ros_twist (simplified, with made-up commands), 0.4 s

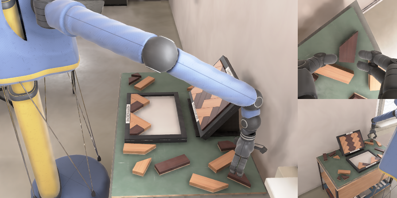R 733 -808 80, 1 0 -100, -81 -58 -1, 48, tips 0 -36 159, 15 34 160, -15 34 160. Base. Camera 19 -1576 1094, 29 78 -55, 94 -34 0

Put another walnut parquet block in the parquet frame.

twist: {linear: {x: 0.001, y: 0.002, z: -0.008}, angular: {x: 0.00, y: 0.00, z: 0.00}}
gripper: {position: 0.048}
thumb: {thumb_x: 0.000, thumb_y: 0.000, thumb_z: 0.000}
index: {index_x: 0.000, index_y: 0.000, index_z: 0.000}
middle: {middle_x: 0.000, middle_y: 0.000, middle_z: 0.000}
cmd_vel: {linear: {x: 0.000, y: 0.000}, angular: {z: 0.000}}
